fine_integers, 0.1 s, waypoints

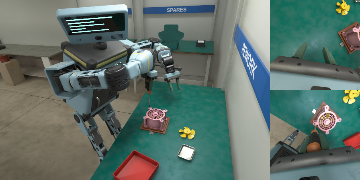R 343 100 232, -2 -5 -100, 90 -44 1, 30. L 418 340 126, 43 -22 -87, -46 -89 0, 55. Base. Camera 853 -707 751, -53 69 -49, 81 58 -6
34345,10050,23241,26399,16418,-589,2972,41847,33985,12643,28476,-6877,7369,5543,0,0,0

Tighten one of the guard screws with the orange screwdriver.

34342,10026,23257,21268,22502,-523,0,41842,33955,12680,28542,-6758,7439,5543,-4,-7,0
